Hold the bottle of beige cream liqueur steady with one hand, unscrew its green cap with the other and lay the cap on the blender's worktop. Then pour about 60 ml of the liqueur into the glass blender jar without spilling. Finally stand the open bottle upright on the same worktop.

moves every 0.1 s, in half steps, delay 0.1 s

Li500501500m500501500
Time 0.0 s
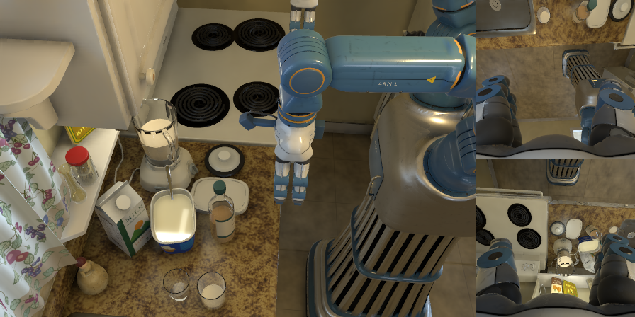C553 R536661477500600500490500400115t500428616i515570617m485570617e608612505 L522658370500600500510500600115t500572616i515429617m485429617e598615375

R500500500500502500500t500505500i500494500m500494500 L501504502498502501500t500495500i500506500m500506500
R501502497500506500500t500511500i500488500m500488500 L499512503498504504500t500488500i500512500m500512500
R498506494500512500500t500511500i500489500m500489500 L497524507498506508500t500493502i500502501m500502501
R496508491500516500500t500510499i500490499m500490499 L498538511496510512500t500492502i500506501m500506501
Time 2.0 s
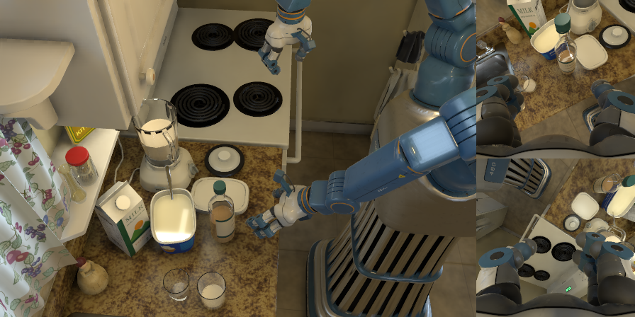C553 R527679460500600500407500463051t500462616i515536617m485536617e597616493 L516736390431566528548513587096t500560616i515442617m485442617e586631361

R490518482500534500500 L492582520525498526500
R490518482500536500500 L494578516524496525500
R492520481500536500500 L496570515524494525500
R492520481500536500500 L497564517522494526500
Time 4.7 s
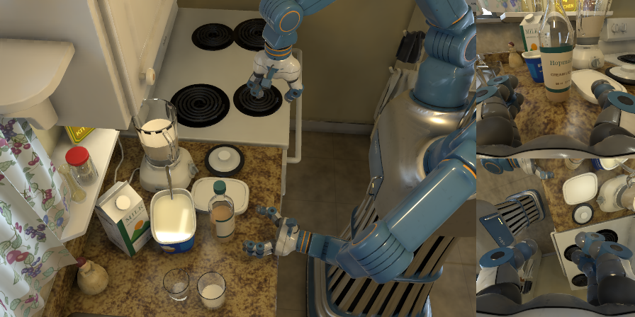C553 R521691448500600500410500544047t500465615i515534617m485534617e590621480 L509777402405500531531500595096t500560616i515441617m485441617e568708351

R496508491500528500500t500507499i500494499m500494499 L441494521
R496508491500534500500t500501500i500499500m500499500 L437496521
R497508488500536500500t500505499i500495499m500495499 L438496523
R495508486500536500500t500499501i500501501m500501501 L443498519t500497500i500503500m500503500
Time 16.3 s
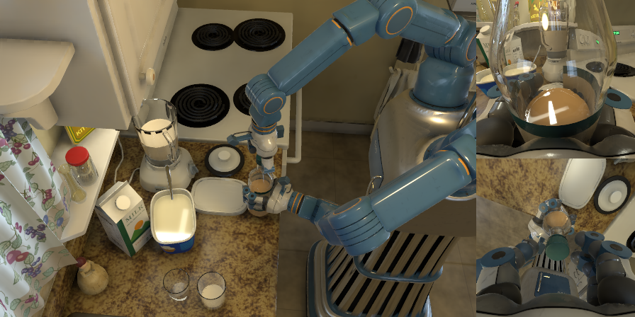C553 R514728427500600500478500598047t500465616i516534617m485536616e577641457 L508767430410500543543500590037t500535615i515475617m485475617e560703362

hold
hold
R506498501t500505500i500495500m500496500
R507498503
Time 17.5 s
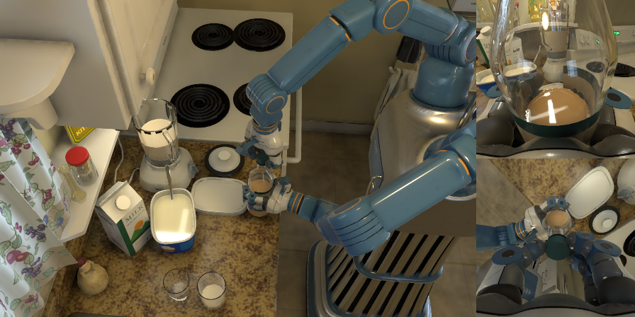C553 R514728427500600500429500571025t500476616i515523618m485525618e576641461 L508767430410500543543500590037t500535615i516475617m485475617e560703362

R503498501500398500500i500494500m500494500
R503498501500398500500t500501500i500498500m500498500
R503498501500398500500t500504499i500498498m500499499
R503498501500398500500t500507497i500496497m501498498
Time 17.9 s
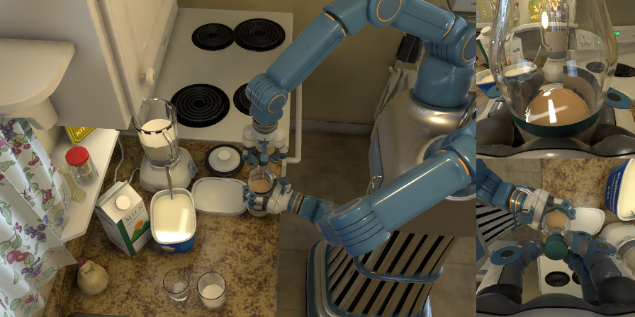C553 R514728427500600500400500490024t500475616i515520618m484521618e573642468 L508767429410500543543500590037t500535615i516475617m485475617e560703362

R503498501500398500500t500508496i500494496m501496497
R502498499500398500500i500494497
R502498499500398500500i500494497m501495498
R502496499500398500500
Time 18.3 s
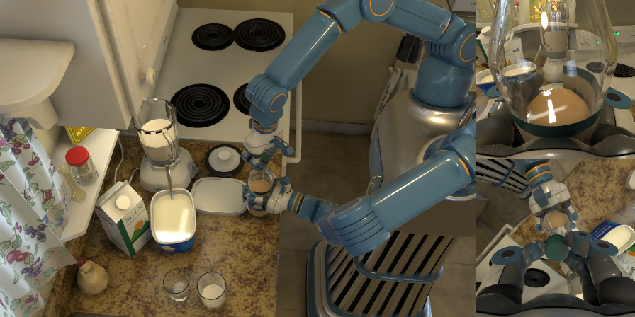C553 R514728427500600500436500423021t500477615i516520617m484521617e570644472 L508767429410500543543500590037t500535615i516475617m485475617e560703362

R502496499500398500500t500506498
R502496499500398500500i499494498m502495498
R503498501500398500500
R503498501500398500500
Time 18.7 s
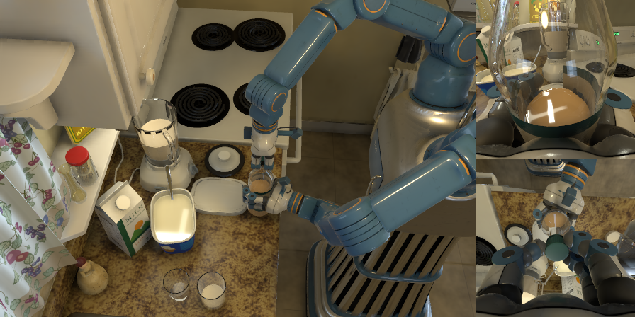C553 R514728427500600500499500400021t500477615i516519617m483520617e569646475 L508767429410500543543500590037t500535615i516475617m485475617e560703362

R503498498500398500500 L501498502499500498500
R502498499500398500500m503495498
R502498499500398500500
R504496499500398500500
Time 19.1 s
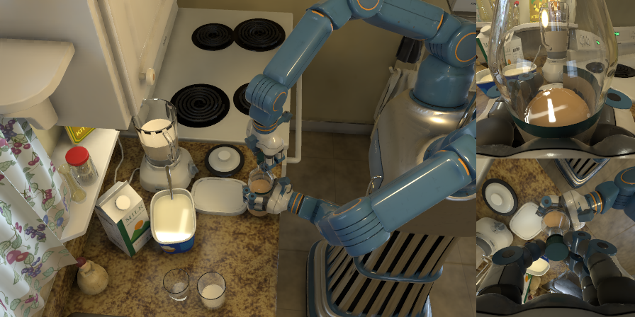C553 R514728427500600500577500436021t500477616i516519617m484520617e566649480 L508767429410500543543499590037t500535615i516475617m485475617e560703362

R504496499500398500500
R504498499500398500500
R503498501500398500500i497495497m504496498
R502498499500400500500
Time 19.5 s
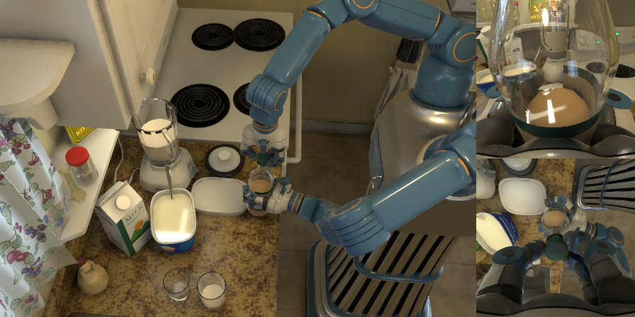C553 R514728427500600500600500498021t500477616i516519617m484520617e565651482 L508767430410499543543500590037t500535615i516475617m486475617e560704362

R502498499499412498500e490522514 Lt500490498i500514493m500515493
R504496499499430498500
R503492501500460500500
R503486501500486500500
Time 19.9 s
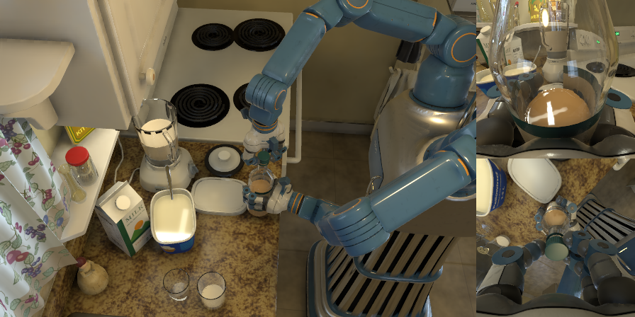C553 R514727427500600500582500557021t500477616i516519617m485521617e563655485 L508767430410500543543500590038t500535615i516475617m485475617e560704362

R503480501
R503480501
R503486501
hold
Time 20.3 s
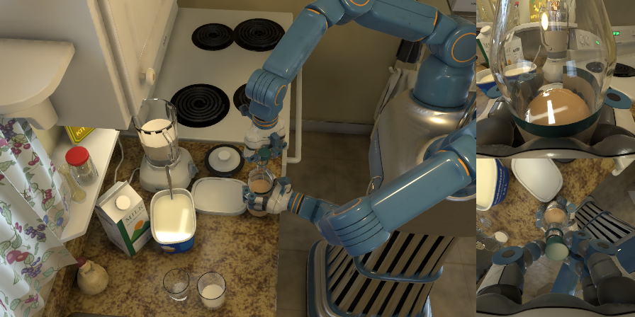C553 R514724427500600500582500557021t500477616i516519617m485521617e563654485 L508767430410500543543500590038t500535615i515475617m485475617e560703362

hold
hold
R501496502i496496498m504495497
R503492508501502502500
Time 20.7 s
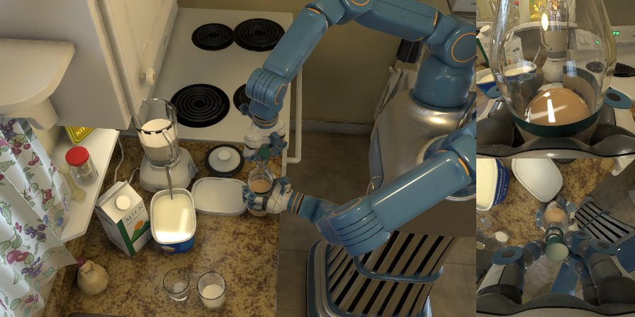C553 R514723427500600500582500557021t500477616i516519617m485521617e564653485 L508767430410500543543500590038t500535615i515475617m485475617e560703362

R505492521501508502500
R505494535500514500500
R504498555500522500500
R505502572500528500500
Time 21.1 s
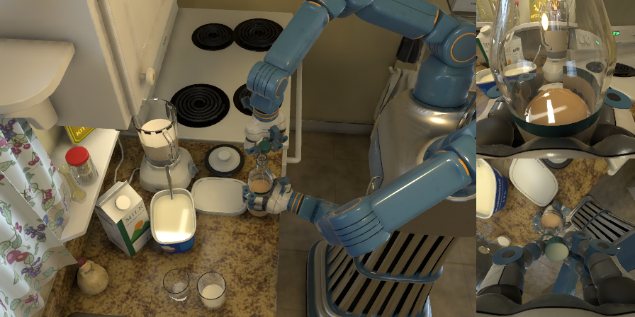C553 R515722433500600500586500551021t500477616i516519617m485521617e565651489 L508767430410500543543500590038t500535615i515475617m485475617e560703362

R507508585500532500500
R508512589500534500500
R507518582500536500500
R508526572500536500500
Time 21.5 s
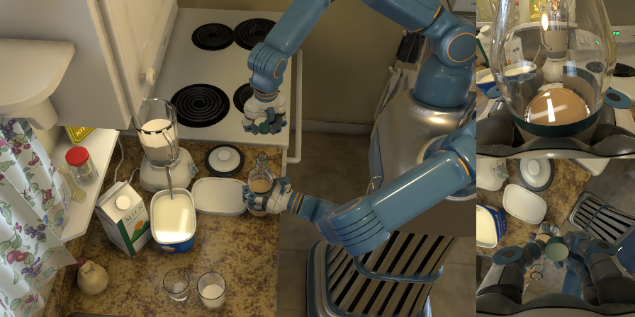C553 R516725454500600500597500524021t500477616i516519617m485521617e569646504 L508767430410500543543500590038t500535615i515475617m485475617e560703362

R506538554500536500500 L502496499
R503548539500536500500
R503558522500536500500
R502564511500536500500i495495498m505495498
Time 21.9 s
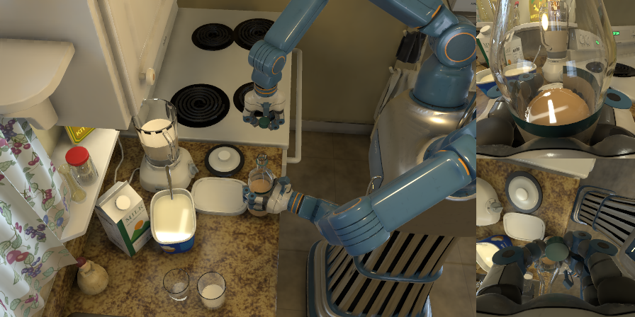C553 R516736463500600500600500496021t500477616i516519617m485521617e569647508 L508767430410500543543500590038t500535615i515475617m485475617e560703362

R502566506500536500500
R502568503500536500500
R502566503500536500500
R502562503500534500500
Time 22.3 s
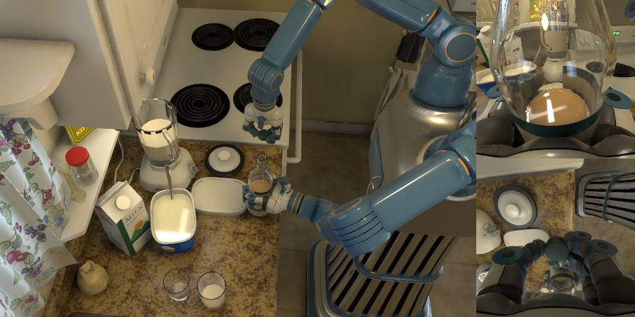C553 R516751464500600500595500468021t500477615i516519617m485521617e565654506 L508767430410500543543500590038t500535615i515475617m485475617e560703362

R502564503500534500500
R502568503501536502500e484538491
R503568505501536502500e484540491
R502568506500536500500e485540486
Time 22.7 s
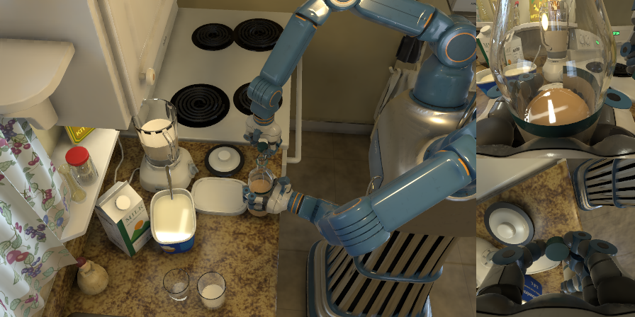C553 R517765465500600500585500447021t500477615i516519617m485521617e563660504 L508767429410500543543500590038t500535615i515475617m485475617e560703362

R501568504498536501500
R502568503500536500500
R502562503500532500500
R502556503501526502500
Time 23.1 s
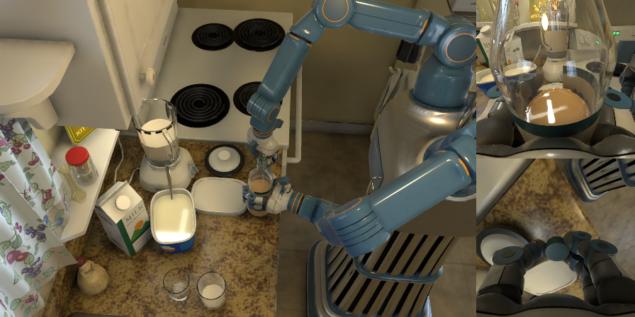C553 R516782466501600500565500424021t500477615i516519617m485521617e559672500 L508767430410500543543500590038t500535615i515475617m485475617e560703362

R502550503501518502500
R501542502500512500500
R501530502
R503520501498502501500
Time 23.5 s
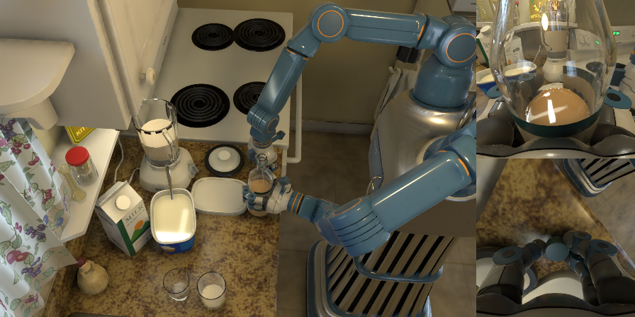C553 R516791466501600500557500418021t500477615i516519617m485521617e558678497 L508767429410500543543500590038t500535615i515475617m485475617e560703362

R503512501
R503506501t500505498i498496498m504496498
Rt500501499i499499499m501499499
R502502499t500499500i500501500m500501500
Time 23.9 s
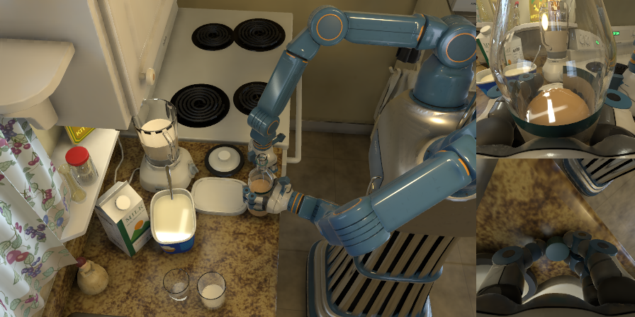C553 R517793467500600500556500417021t500477615i516520617m485522617e557680497 L508767430410500543543500590038t500535615i515475617m485475617e560703362

R502502499500500500500t500498500i499501500m500501500
Rt500497501i499502500m501502500
Rt500496501i499503500m501503500
Rt500493501i499508500m501506500
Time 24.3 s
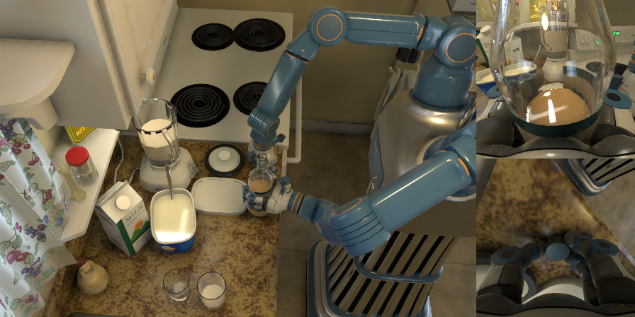C553 R517793466500600500556500417024t500476615i516521617m484524617e557680497 L508767429410500543543500590038t500535615i515475617m485475617e560703362

R501502502t500487501i499514500m501511500
Rt500486501i499511500
Rt500486500i500507500m500506500
Rt500489500i500502500m500502500
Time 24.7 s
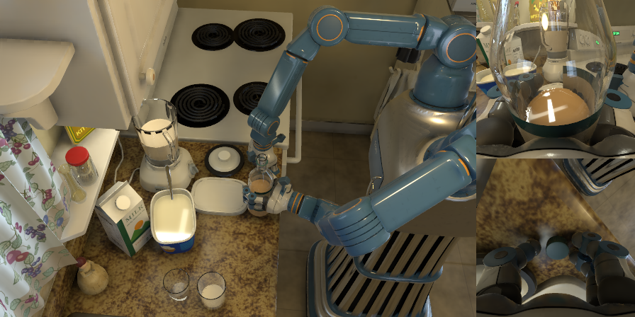C553 R517793466500600500556500417044t500465615i515532617m485532617e557680497 L508767429410500543543500590038t500535615i515475617m485475617e560703362

hold
Rt500498500
Rt500504500i500498500m500498500
Rt500508499i500496499m500496499
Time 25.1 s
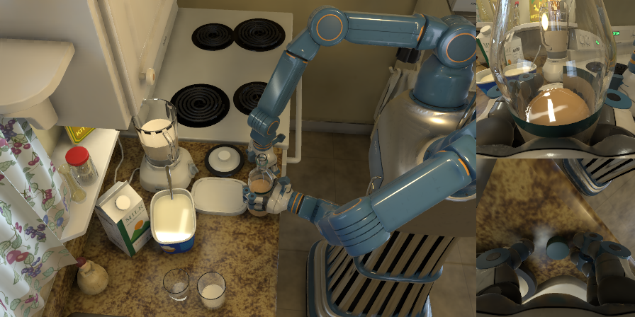C553 R517793466500600500556500417050t500460615i515532617m485532617e557680497 L508767429410500543543500590038t500535615i515475617m485475617e560703362

Rt500509499i500495499m500495499
hold
Rt500505499m500497499
Rt500499502i500504501m500504501
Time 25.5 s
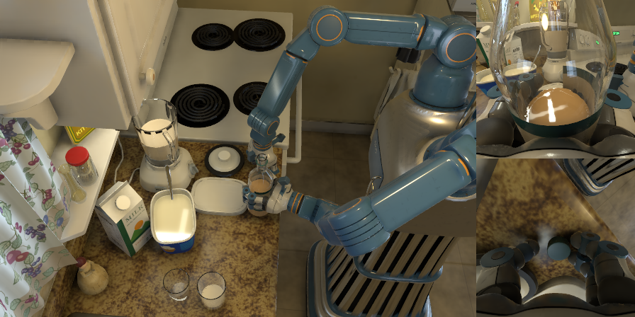C553 R516793467500600500556500417039t500467614i515528616m485528616e557680497 L508767430410500543543500590038t500535615i515475617m485475617e560703362

hold
Rt500497502
Rt500497502
R501496502t500497502 L497492499497498499500
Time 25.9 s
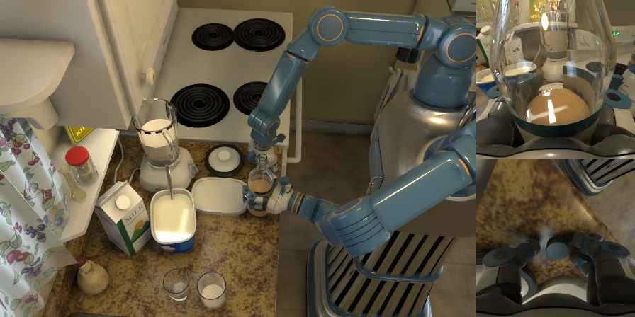C553 R517793466500600500556500417042t500468615i515532617m485532617e557680497 L508767429410500543543500590038t500535615i515475617m485475617e560703362

R501486502t500496502 L494486499494498499500
R498468504498500501500t500498500 L489476498491494501500
R498450508496502505500t500498499i500502500m500502500 L485468496487492502500
R497434514494504509500t500494499i500508500m500508500 L479460495484490501500
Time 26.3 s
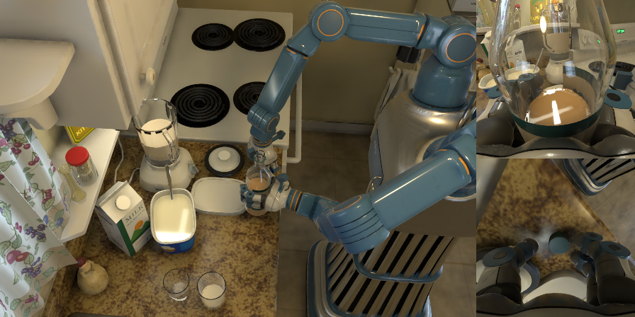C553 R516787467498600499556500417046t500464617i515532617m485533617e558674499 L506763429408502539539506592038t500535615i515475617m485475617e559699362

R495424521493504512500t500488499i500513500m500513500 L474452494479486502500
R491418530491506518500t500485500i500516500m500516500 L468444493477484501500
R487414538489508522500 L466438492475482502500i502514493m502515492
R485410542487508523500i500508500 L464436490473482504500
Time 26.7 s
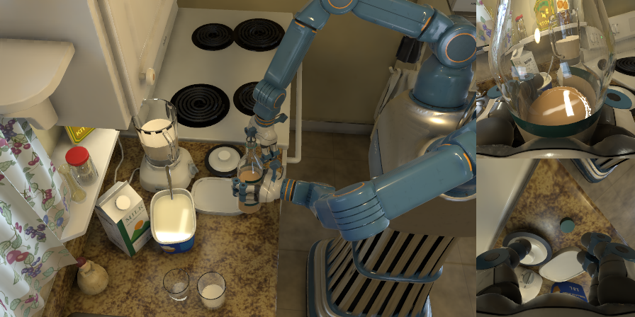C553 R514771473487599493552501415069t500453616i515545618m485545618e562662504 L499753427405505529530520593038t500535615i515475617m485475617e557691364

R485408546486508526500 L464436490472482502500
R487410545486510526500 L464436490473480504500
R487412541485510525500 L464436490473480504500
R487418541485508525500 L464436490472482502500
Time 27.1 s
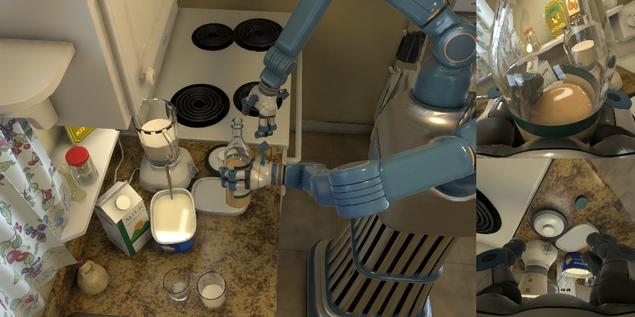C553 R510749483465592484545501411079t500449616i515550617m485550617e576641516 L490738425401506512513542590038t500535615i515475617m485475617e555675370

R485422539487508523500 L464436490474482501500
R489430534489506520500 L466440492475482502500
R492442527492506517500 L466442492476482504500
R494462519493504512500 L464442490475482502500
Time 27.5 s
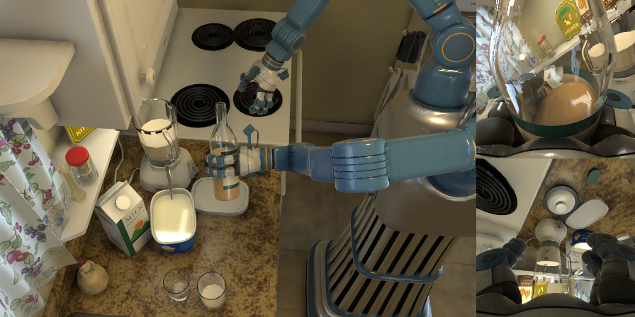C553 R507734491450584479540501408079t500448616i515550617m485550617e586633522 L482725423400505497500559581038t500535615i515475617m485475617e555666376

R497478509496502508500 L463442489474482501500
R499490506 L461448493474484501500
L459456497474486501500
L457466498474486498500
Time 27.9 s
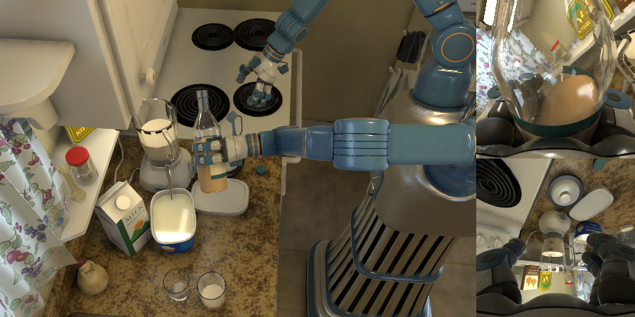C553 R507731492447582477539500408079t500448616i515550617m485550617e588632523 L472715421401501484490574567038t500535615i515475617m485475617e555660383

L457476500476488497500
L455488502477490494500
R503498501 L453494503477492494500
L452496504477492494500
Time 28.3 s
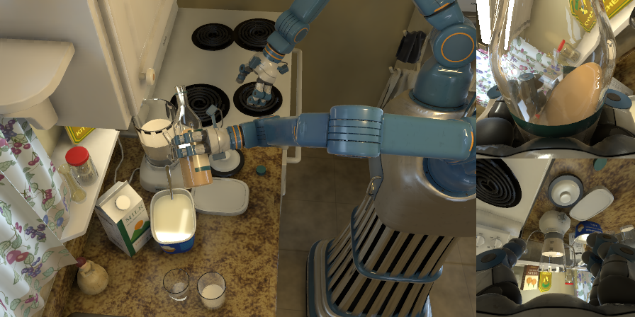C553 R507731492447582477539500408079t500448616i515550617m485550617e588632523 L463712421403501476488584553038t500535615i515475617m485475617e554660388

L453498505478492493500
L457498505480492492500
L463498503481494494500
L471496503485494496500
